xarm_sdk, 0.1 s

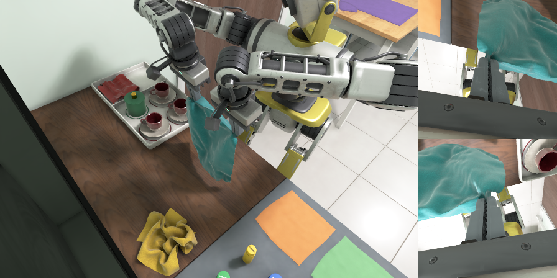R 366 -140 249, -24 4 -97, -20 -98 0, 2. L 394 22 250, -24 4 -97, -16 -99 0, 2. Base. Camera 813 236 750, -53 -38 -76, -63 78 5
right.set_servo_cartesian([365.5, -140.0, 249.0, 179.7, 14.0, -11.7])
right.set_gripper_position(16)
left.set_servo_cartesian([394.3, 22.4, 250.2, 179.8, 14.2, -9.5])
left.set_gripper_position(16)
base.move(0.0, 0.0, 0.0)

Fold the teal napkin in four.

right.set_servo_cartesian([338.7, -131.8, 262.8, 179.8, 16.1, -10.7])
right.set_gripper_position(35)
left.set_servo_cartesian([365.4, 31.4, 264.1, 179.9, 16.2, -9.5])
left.set_gripper_position(33)
base.move(-0.2, 0.0, 0.0)
